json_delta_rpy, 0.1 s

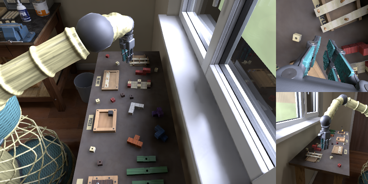R 842 42 81, 0 1 -100, 38 -93 -1, 19. Base. Camera 400 -803 779, 36 58 -73, 86 -52 1

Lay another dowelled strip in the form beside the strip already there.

{"arm": {"position": {"x": 12.3, "y": 5.0, "z": 0.3}, "rotation": {"roll": 0.3, "pitch": 0.3, "yaw": 4.4}}}
